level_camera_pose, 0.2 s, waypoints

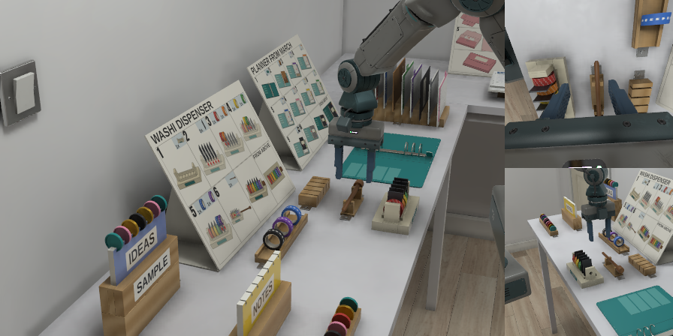R 215 622 1451, 0 100 0, -94 0 35, 56. Camera 1515, 0 38 92, 100 1 0
R554656613500600500406500535056

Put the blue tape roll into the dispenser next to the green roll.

R541656610500600500406500535056
